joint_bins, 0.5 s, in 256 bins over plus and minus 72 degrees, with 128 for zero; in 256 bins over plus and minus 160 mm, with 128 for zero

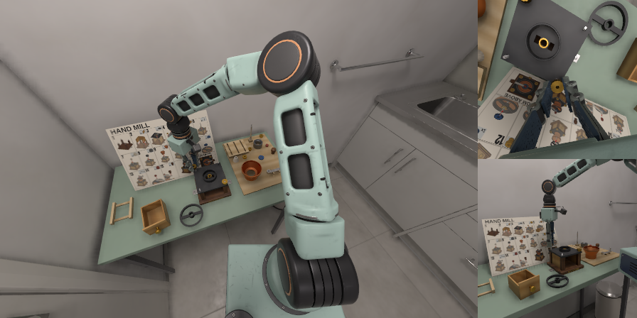R joints -4 45 53 97 -42 59 -170, 424 335 135, 0 1 -100, -88 48 0, 22. Torso joints 379. Base. Camera -3 135 690, 64 0 -77, 0 -100 0

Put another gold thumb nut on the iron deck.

131 131 132 129 123 129 131 0 127 128 128 128
